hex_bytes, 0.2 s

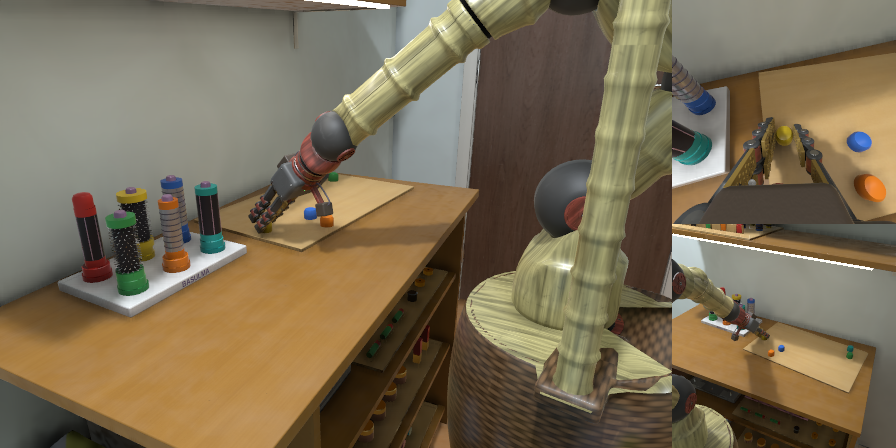R -149 350 964, -53 70 49, 68 0 73, 29. Camera 390, 0 36 93, 100 1 0

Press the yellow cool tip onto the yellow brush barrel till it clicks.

85D7F47A9800800800DFE
